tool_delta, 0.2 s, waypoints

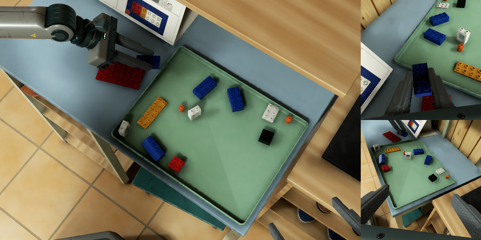R 232 896 122, -28 65 71, 93 0 36, 128. L -107 1073 568, 73 68 -2, -4 1 -100, 30. Camera 1140, -2 94 35, 100 2 0

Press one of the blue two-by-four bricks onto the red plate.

R500500500500500500500 L456498461486501512470
